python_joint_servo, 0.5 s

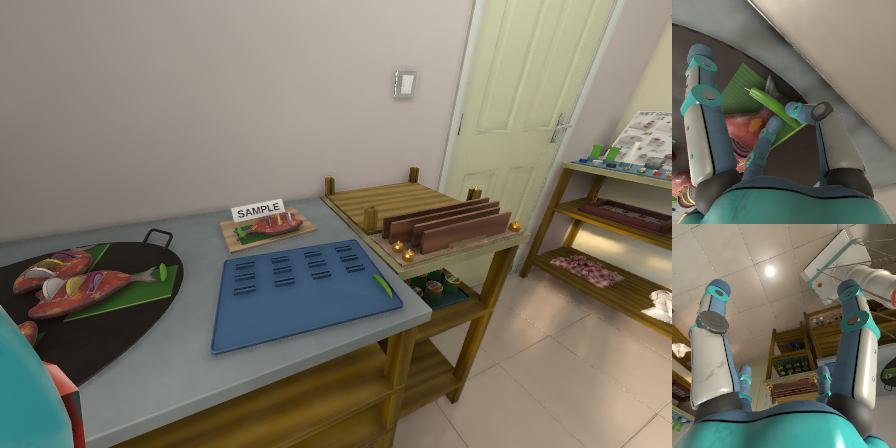R joints 90 102 -58 123 122 -104 -42, 301 -379 424, 0 0 -100, 0 100 0, 126, tips 0 -73 123, 72 0 123, 0 72 123, -72 0 123. L joints -47 42 59 61 -117 83 74, -141 771 27, 1 0 -100, -88 48 0, 10, tips 0 11 123, 84 0 118, 0 -12 123, -84 0 117. Torso joints 529. Base. Head 40 27. Camera 145 59 332, 68 57 -45, 64 -77 0
right.servo_j([1.578, 1.774, -1.009, 2.147, 2.126, -1.819, -0.738])
right.gripper.move(0.126)
right.move_thumb(0.000, -0.073, 0.123)
right.move_index(0.072, 0.000, 0.123)
right.move_middle(0.000, 0.072, 0.123)
right.move_ring(-0.072, 0.000, 0.123)
left.servo_j([-0.812, 0.740, 1.033, 1.067, -2.049, 1.441, 1.293])
left.gripper.move(0.010)
left.move_thumb(0.000, 0.011, 0.123)
left.move_index(0.084, 0.000, 0.118)
left.move_middle(0.000, -0.012, 0.123)
left.move_ring(-0.084, 0.000, 0.117)
torso.move(0.529)
base.move(0.000, 0.000, 0.000)
head.move(0.698, 0.471)

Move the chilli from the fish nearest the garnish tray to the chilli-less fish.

right.servo_j([1.576, 1.774, -1.011, 2.149, 2.125, -1.817, -0.738])
left.servo_j([-0.900, 0.731, 1.029, 1.369, -1.998, 1.541, 1.155])
left.gripper.move(0.017)
left.move_thumb(0.000, 0.015, 0.123)
left.move_index(0.095, 0.000, 0.110)
left.move_middle(0.000, -0.016, 0.123)
left.move_ring(-0.095, 0.000, 0.110)
